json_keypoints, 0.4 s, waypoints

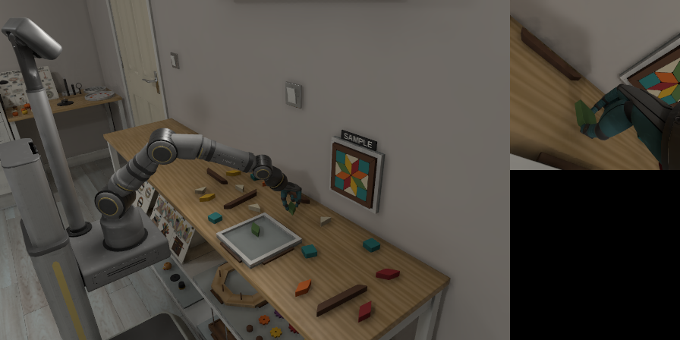R 580 -269 55, 4 -1 -100, 98 -22 4, 14, tips 12 20 105, 13 56 105, 6 37 56. Base. Camera -150 -1150 764, 49 75 -44, 82 -57 -5
{"arm": {"points": [575.9, -268.1, 174.9, 563.9, -265.5, 54.4, 596.6, -272.8, 55.6], "thumb": [12.4, 20.1, 104.8], "index": [12.9, 55.9, 105.2], "middle": [5.6, 36.7, 55.6]}, "base": [0.0, 0.0, 0.000]}

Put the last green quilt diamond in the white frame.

{"arm": {"points": [428.6, -317.8, 184.3, 422.6, -317.4, 64.1, 442.6, -318.1, 64.7], "thumb": [13.6, 28.1, 102.9], "index": [13.9, 48.4, 103.4], "middle": [5.5, 36.6, 56.3]}, "base": [0.0, 0.1, 0.000]}
